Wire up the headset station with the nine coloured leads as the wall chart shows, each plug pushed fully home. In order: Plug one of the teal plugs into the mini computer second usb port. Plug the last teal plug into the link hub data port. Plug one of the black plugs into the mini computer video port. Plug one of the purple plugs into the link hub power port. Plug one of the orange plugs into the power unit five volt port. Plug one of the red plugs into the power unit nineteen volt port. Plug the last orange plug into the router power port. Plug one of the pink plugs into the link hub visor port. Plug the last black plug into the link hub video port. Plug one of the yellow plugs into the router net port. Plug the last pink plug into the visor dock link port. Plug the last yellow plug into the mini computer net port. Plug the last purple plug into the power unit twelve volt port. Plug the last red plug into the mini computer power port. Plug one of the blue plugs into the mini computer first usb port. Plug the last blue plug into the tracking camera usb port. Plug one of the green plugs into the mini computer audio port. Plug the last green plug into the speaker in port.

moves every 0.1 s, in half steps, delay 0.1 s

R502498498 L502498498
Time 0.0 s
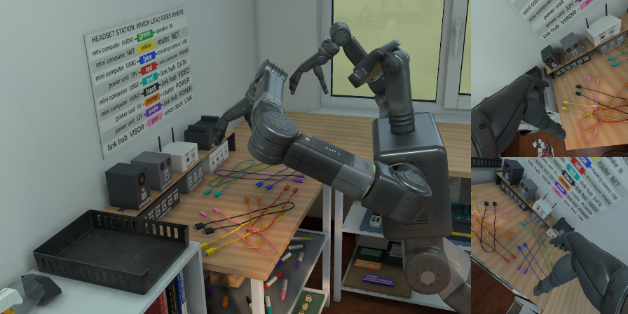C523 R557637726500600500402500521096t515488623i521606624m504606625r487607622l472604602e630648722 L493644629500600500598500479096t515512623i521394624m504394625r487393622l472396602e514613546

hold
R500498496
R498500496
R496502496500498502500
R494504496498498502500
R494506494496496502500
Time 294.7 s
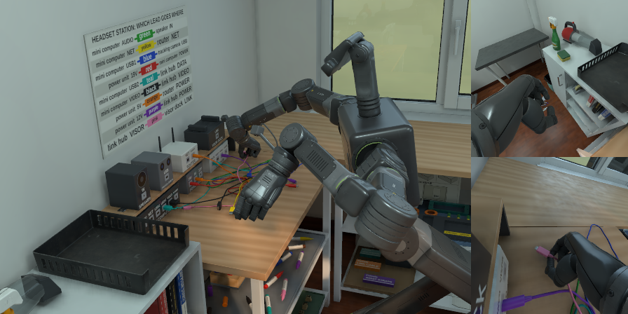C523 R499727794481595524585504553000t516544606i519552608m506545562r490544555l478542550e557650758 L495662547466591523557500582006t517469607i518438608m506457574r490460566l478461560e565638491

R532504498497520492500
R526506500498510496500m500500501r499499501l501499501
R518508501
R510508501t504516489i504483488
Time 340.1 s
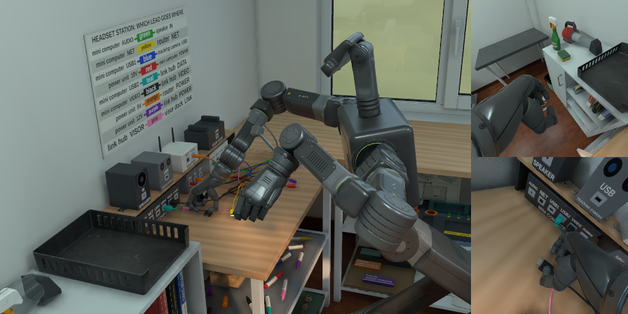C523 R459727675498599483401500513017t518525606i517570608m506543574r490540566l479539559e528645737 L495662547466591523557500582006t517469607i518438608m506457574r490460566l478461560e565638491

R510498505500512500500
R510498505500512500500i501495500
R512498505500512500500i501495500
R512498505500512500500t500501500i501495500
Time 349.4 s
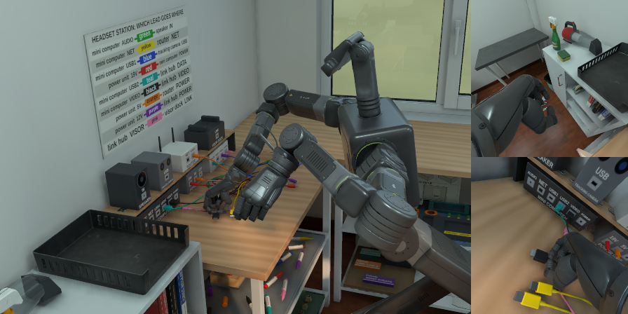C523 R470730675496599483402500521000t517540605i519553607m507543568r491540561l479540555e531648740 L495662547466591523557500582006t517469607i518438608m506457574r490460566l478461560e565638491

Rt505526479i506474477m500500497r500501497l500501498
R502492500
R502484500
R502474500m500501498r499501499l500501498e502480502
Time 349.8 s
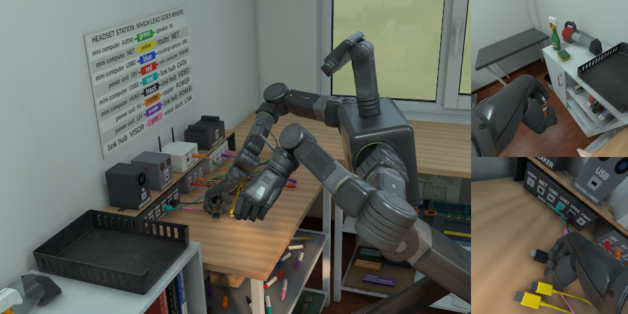C523 R470729675496599483402500521000t517540605i519553607m507543565r491541558l479541553e531647740 L495662547466591523557500582006t517469607i518438608m506457574r490460566l478461560e565638491

R504468504
R515464515
R528460528m500501499r500501499
R543454545500504500500
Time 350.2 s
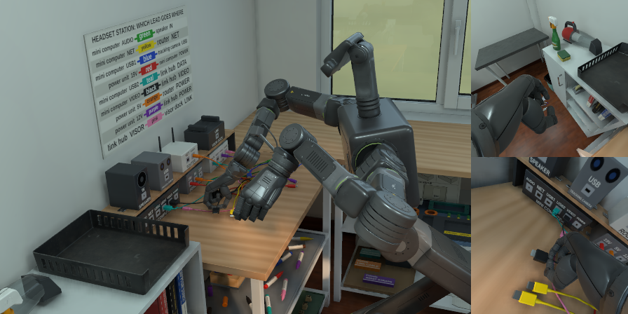C523 R472723677496599483402500521000t517540605i519553607m507544564r490542557l478542551e535643744 L495662547466591524557500582006t517469607i518438608m506457574r490460566l478461560e565638491

R552448558498510500500
R557448568498522500500
R557452570496532502500
R551464568496538502500e571494537
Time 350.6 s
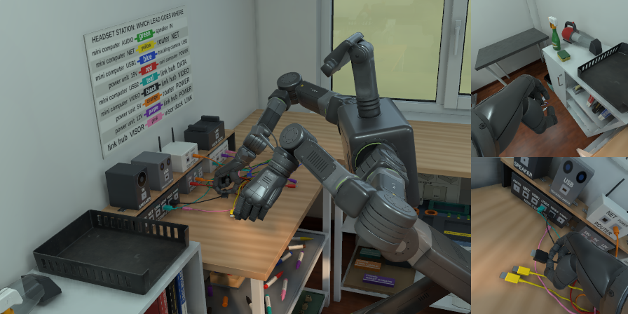C523 R480715687495598483404500528000t517540605i519553607m507545563r490542556l478542551e546641752 L495662547466591524557500582006t517469607i518438608m506457574r490460566l478461560e565638491

R543470565496540502500e562498529
R537478563496540500500
R533482563496540500500
R529484562496540502500
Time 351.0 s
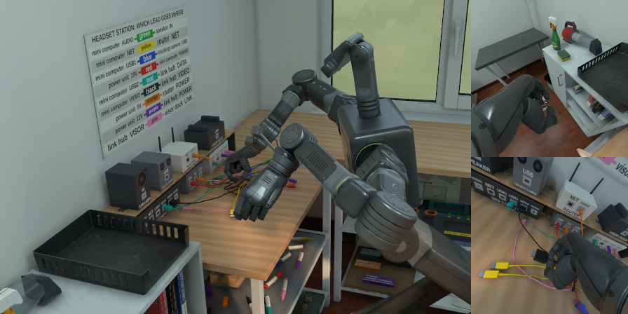C523 R490708701488598482417500555000t517540605i519553607m507545563r490542556l478542551e562642759 L495662547466591523557500582006t517469607i518438608m506457574r490460566l478461560e565639491

R528488558498540504500
R526490558498540504500
R522492556498540502500
R518494557498540502500
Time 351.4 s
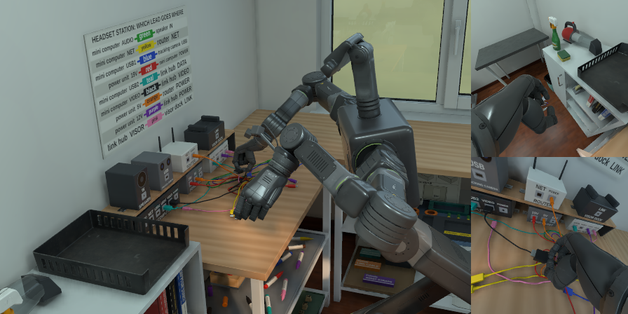C523 R494706712482597483432500574000t517540605i519553607m507545563r490542556l478542551e569644761 L495662547466591523557500582006t517469607i518438608m506457574r490460566l478461560e565639491

R516496557498540504500
R514500559498540504500e522502504
R512500557498540504500
R510502559498540504500
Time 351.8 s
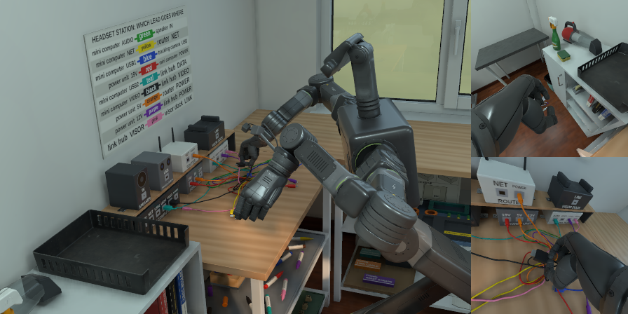C523 R497706725475596488458501591000t517540605i519553607m507545563r490542556l478542551e575645763 L495662547466591523557500582006t517469607i518438608m506457574r490460566l478461560e565638491

R508506559500540504500
R502506558500540504500
R500506560500540504500
R495508562500540504500
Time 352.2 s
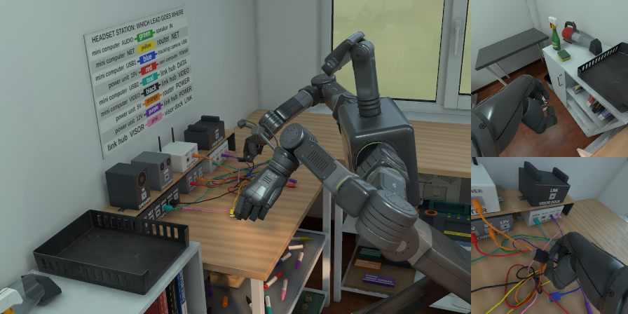C523 R498707737470595494485501599000t517540605i519553607m507545563r490542556l478542551e576646763 L495662547466591523557500582006t517469607i518438608m506457574r490460566l478461560e565638491

R493512564500540504500
R489514563502540504500
R485516565502540504500
R477520568502540504500
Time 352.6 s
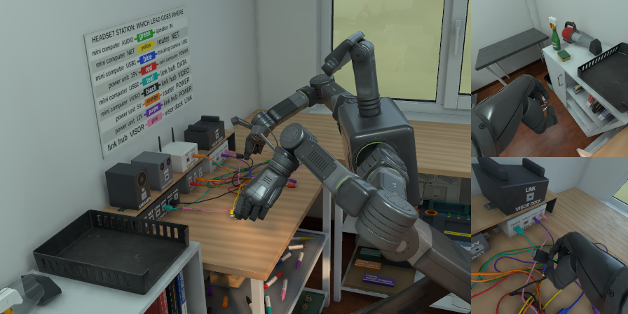C523 R496709750467594503512501599000t517540605i519553607m507545563r490542556l478542551e573646763 L495662547466591523557500582006t517469607i518438608m506457574r490460566l478461560e565638491

R473526572502540506500e459492491
R466536574502540506500
R462544575502536504500
R461552565502524502500
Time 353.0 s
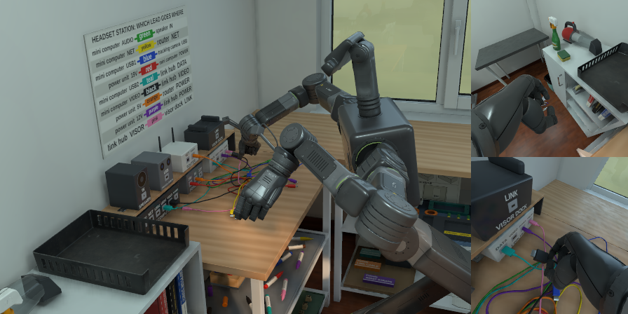C523 R491714763465593512536501593000t517540605i519553607m507545563r490542556l478542551e567645761 L495662547466591523557500582006t517469607i518438608m506457574r490460566l478461560e565638491

R462552549
R466542532
R467528518
R475510508
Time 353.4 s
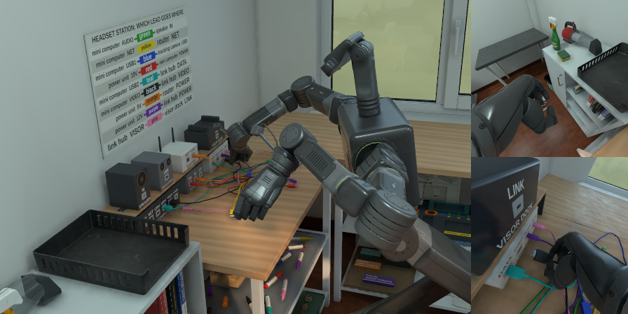C523 R483726774466593516546501589000t517540605i519553607m507545563r490542556l478542551e555648757 L495662547466591523557500582006t517469607i518438608m506457574r490460566l478461560e565638491

R486502503
hold
R500498502
hold
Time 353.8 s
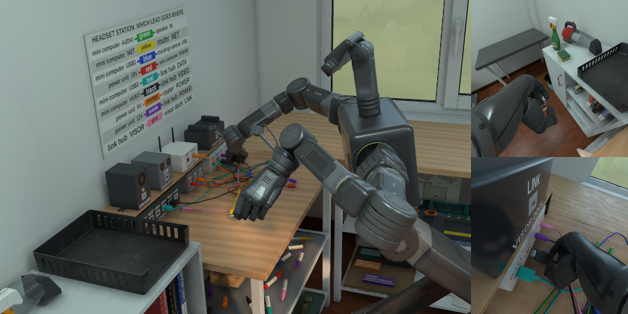C523 R480727775466593516545501589000t517540605i519553607m507545563r490542556l478542551e554648756 L495662547466591523557500582006t517469607i518438608m506457574r490460566l478461560e565638491

R500498500
hold
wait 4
R500498498
hold
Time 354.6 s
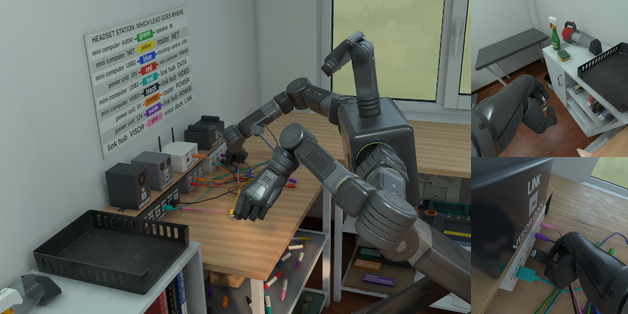C523 R480727775466593516545501589000t517540605i519553607m507545563r490542556l478542551e554648756 L495662547466591523557500582006t517469607i518438608m506457574r490460566l478461560e565638491

hold
hold
R500496498500504504500
R500494498500508506500
R498492498501512508500
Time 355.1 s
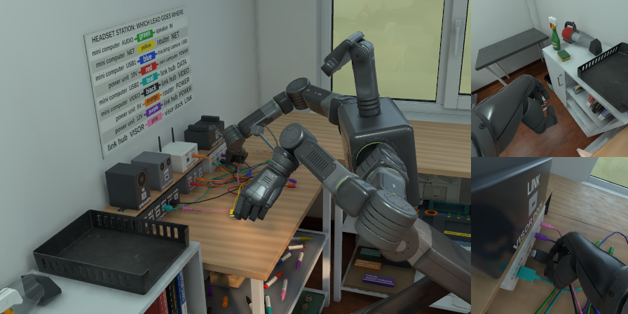C523 R479726775465592517547502588000t517540605i519553607m507545563r490542556l478542551e553648756 L495662547466591523557500582006t517469607i518438608m506457574r490460566l478461560e565638491

R498492496501512508500
R498494496501512508500
R500494496501510508500
R498496500500508506500
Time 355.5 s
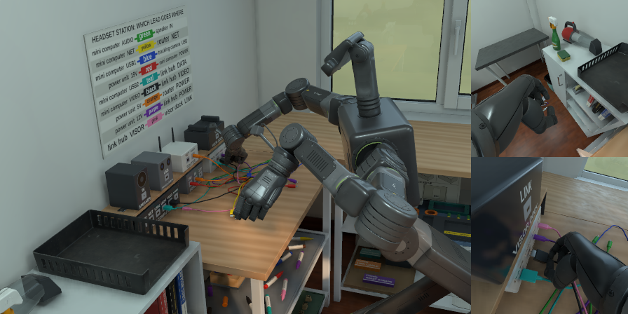C523 R479725774461590521554504584000t517540605i519553607m507545563r490542556l478542551e553648756 L495662547466591523557500582006t517469607i518438608m506457574r490460566l478461560e565638491

R498496500
hold
R500498500
hold
R500498500
hold
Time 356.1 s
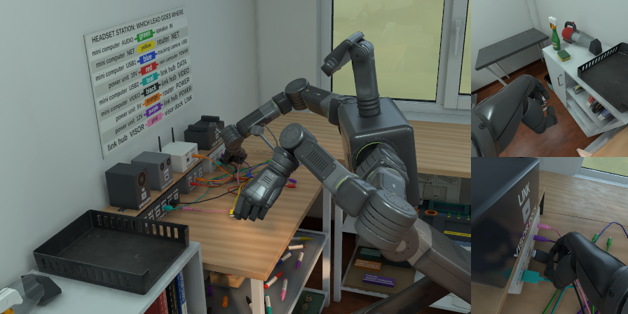C523 R478725774460589521556505583000t517540605i519553607m507545563r490542556l478542551e552648756 L495662547466591523557500582006t517469607i518438608m506457574r490460566l478461560e565638491

hold
R500498498
R498496496
R498496498
R496496500
hold
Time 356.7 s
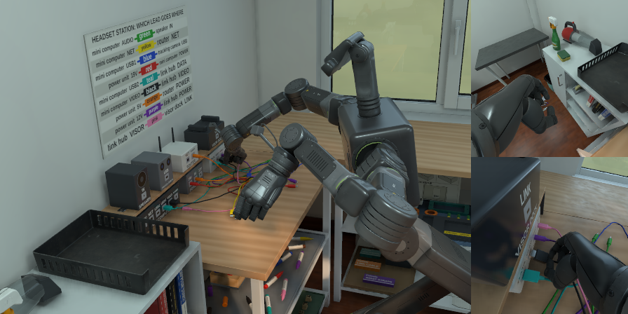C523 R478725774460589521556505583000t517540605i519553607m507545563r490542556l478542551e552648755 L495662547466591523557500582006t517469607i518438608m506457574r490460566l478461560e565638491

R496498500
R498500500
R500502502
hold
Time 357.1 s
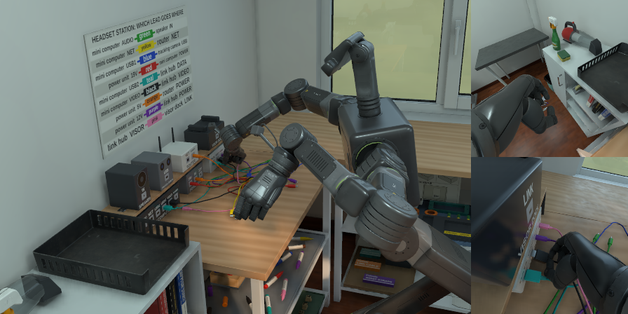C523 R477725774460589521556505583000t517540605i519553607m507545563r490542556l478542551e551649755 L495662547466591523557500582006t517469607i518438608m506457574r490460566l478461560e565638491

R500502502
R500502502
R500502502
R502502502
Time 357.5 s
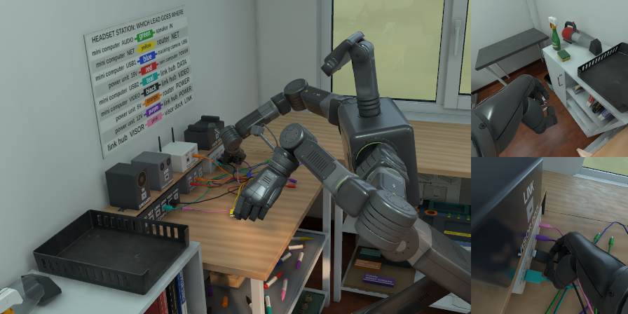C523 R477726775460589521556505583000t517540605i519553607m507545563r490542556l478542551e551649755 L495662547466591523557500582006t517469607i518438608m506457574r490460566l478461560e565638491

R500502502
R500504502
hold
R500498500
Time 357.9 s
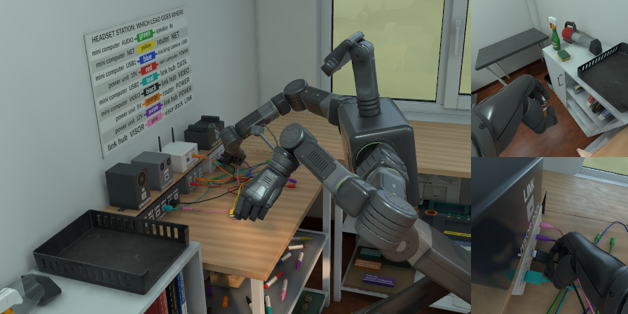C523 R477727775460589521556505583000t516541605i519553607m507545563r490542556l478542551e551649755 L495662547466591523557500582006t517469607i518438608m506457574r490460566l478461560e565638491

R498494502
R498490502502498500500
R498484502
R498480502500498498500
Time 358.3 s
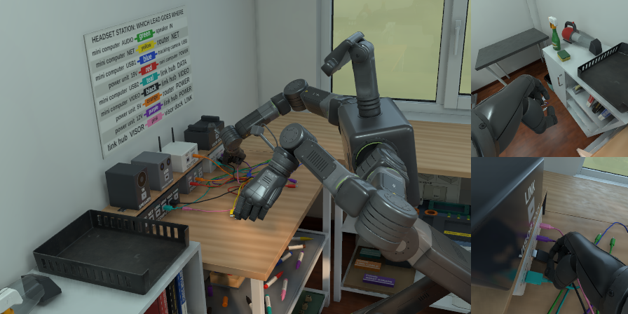C523 R477725775460589521555504583000t516541604i519553607m507545563r490542556l478542551e551649755 L495662547466591523557500582006t517469607i518438608m506457574r490460566l478461560e565638491

R496478502
R496480502
R498484502
R498488502
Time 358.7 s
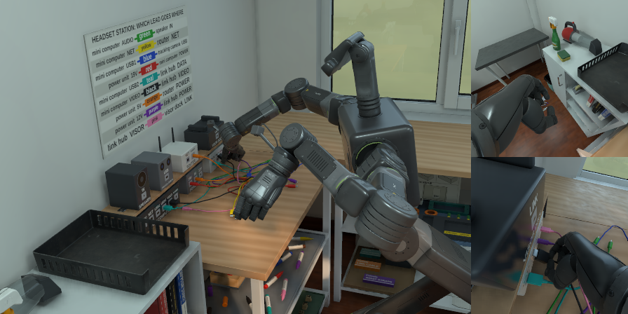C523 R476722776461590521555504584000t516541604i519553607m507545563r490542556l478542551e552648755 L495662547466591523557500582006t517469607i518438608m506457574r490460566l478461560e565638491

Re496490498
hold
hold
R500498500500498500500
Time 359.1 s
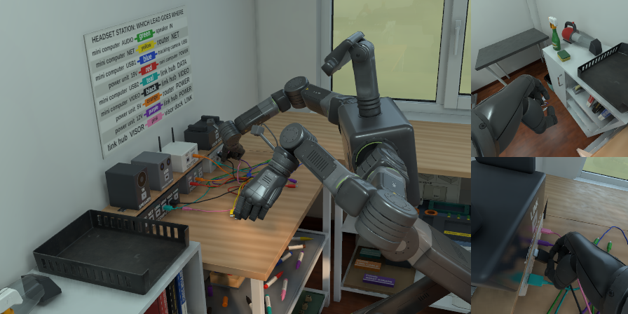C523 R476721776461590521555504584000t516541604i519553607m507545563r490542556l478542551e551646755 L495662547466591523557500582006t517469607i518438608m506457574r490460566l478461560e565638491

hold
hold
R504498498
R508498495
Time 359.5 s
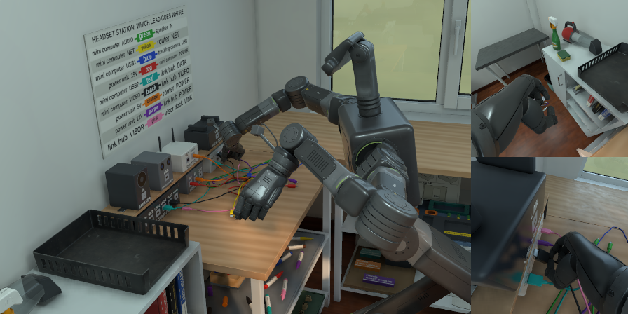C523 R476721776460589521554504584000t516541604i519553607m507545563r490542556l478542551e552646755 L495662547466591523557500582006t517469607i518438608m506457574r490460566l478461560e565638491

R512498495
R514498495502500500500
hold
hold
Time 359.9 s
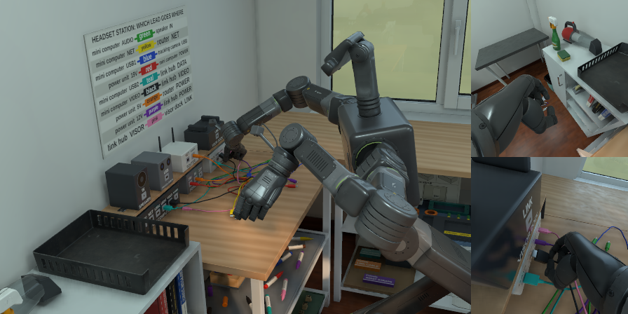C523 R478721775460589521554504584000t516541604i519553607m507545563r490542556l478542551e554646756 L495662547466591523557500582006t517469607i518438608m506457574r490460566l478461560e565638491

hold
R502502498
R502508496498500498500
R502512496
R502514498500498498500
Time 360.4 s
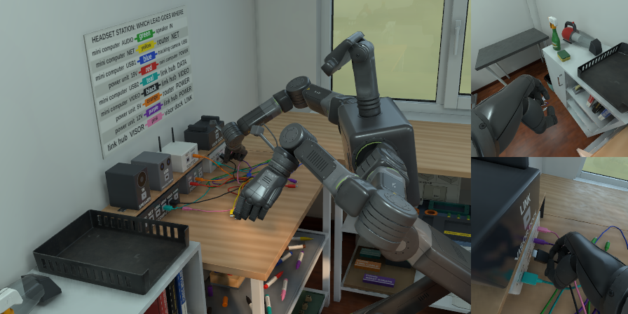C523 R479723774461590521554504584000t516541604i519553607m507545563r490542556l478542551e553647756 L495662547466591523557500582006t517469607i518438608m506457574r490460566l478461560e565638491

R502514498500498498500
R504512498
R502506498
hold
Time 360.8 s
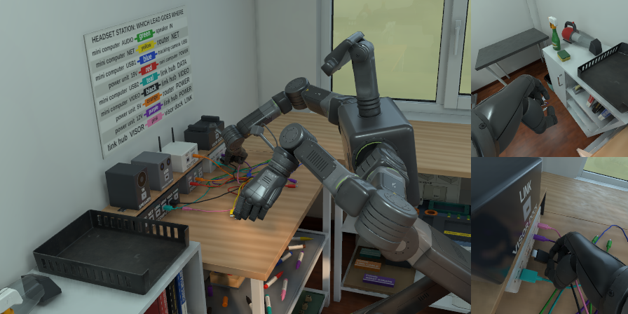C523 R479725774462590520553503585000t516541604i519553607m507545563r490542556l478542551e552648756 L495662547466591523557500582006t517469607i518438608m506457574r490460566l478461560e565638491

hold
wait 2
R518488495
R537480493
R558474496500502498500
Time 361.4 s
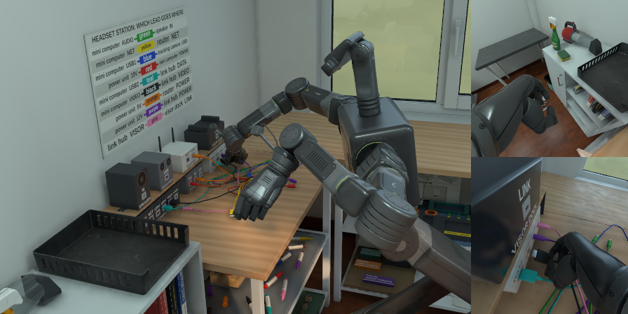C523 R481725774462590520553503585000t516541604i519553607m507545563r490542556l478542551e556647757 L495662547466591523557500582006t517469607i518438608m506457574r490460566l478461560e565638491

R568474505499506492500
R567478517495512484500
R560488527492518475500
R552500532488522471500
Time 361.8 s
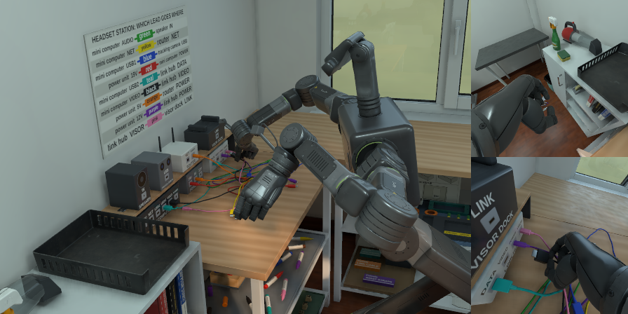C523 R494720776470593520558501581000t516541604i519553607m507545563r490542556l478542551e564647760 L495662547466591523557500582006t517469607i518438608m506457574r490460566l478461560e565638491

R546508531488524471500
R542518529488522473500
R536526525490520477500
R531530518493514485500
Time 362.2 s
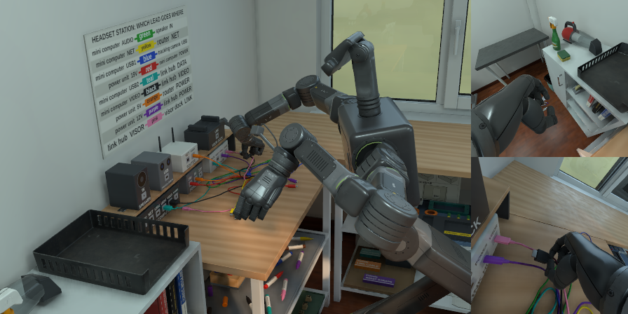C523 R503723782490598516569495572000t516541604i519553607m507545563r490542556l478542551e561647759 L495662547466591523557500582006t517469607i518438608m506457574r490460566l478461560e565638491

R525528514497508492500
R518522507
R510514503500500498500
R504510498
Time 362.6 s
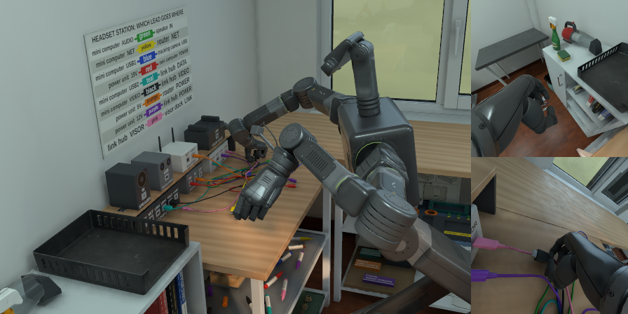C523 R507728784496599513573493569000t516541604i519553607m507545563r490542556l478542551e560649759 L495662547466591523557500582006t517469607i518438608m506457574r490460566l478461560e565638491

R504508498r500501500
Rt505519487i504480485m500499502r500500501l500499501
Rt503504498i501495495m500499506r500499503l501499503
Rt502493503i499507500m500499510r500498508l501498507
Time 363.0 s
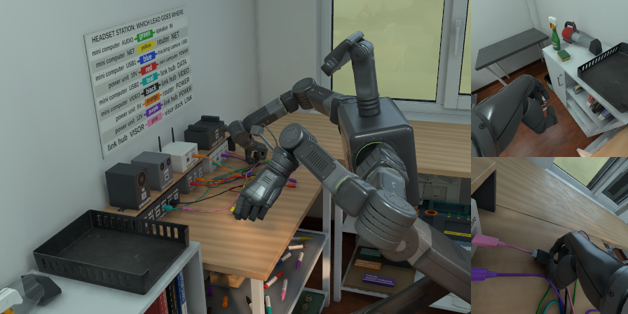C523 R507730784497599514572493569000t516540604i519553608m507544564r490542557l478541551e560649759 L495662547466591523557500582006t517469607i518438608m506457574r490460566l478461560e565638491

Rt502491503i498510500m500500509r500499505l500499505
Rt502491503i498510501m500500503
Rt501493501i498508502m500500502r500500502l500500502
Ri500501500
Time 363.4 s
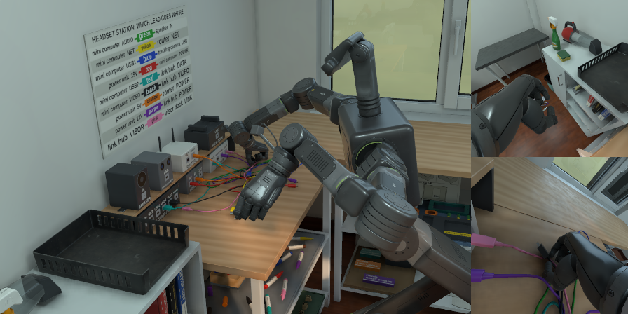C523 R508730784497599514572493569006t518533607i518563608m507544573r490541563l478540557e560649759 L495662547466591523557500582006t517469607i518438608m506457574r490460566l478461560e565638491

hold
Ri500498500r500500502l500500501
Rt500498500
Rt500499500i500499500
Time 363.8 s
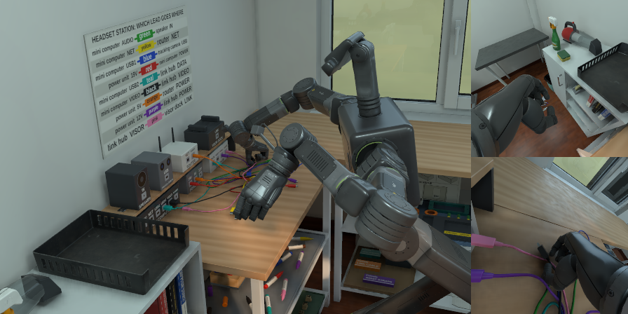C523 R507730784497599514572493569008t518530607i518563608m507543574r490541565l478540559e560649759 L495662547466591523557500582006t517469607i518438608m506457574r490460566l478461560e565638491

hold
hold
R500498500495502508500t499492502i499507500
R500496500491502511500t498485501i498512500
